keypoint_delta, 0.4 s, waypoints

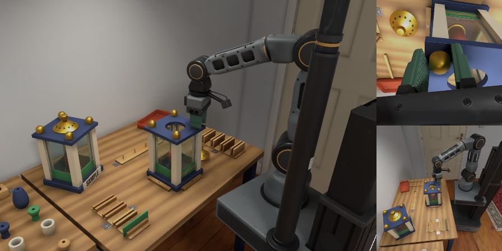R 46 516 979, -1 100 0, -38 0 -92, 33. Base. Camera 1516, 1 48 88, 100 -2 0

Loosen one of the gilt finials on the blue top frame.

R500500500531501462468500538 B500500500
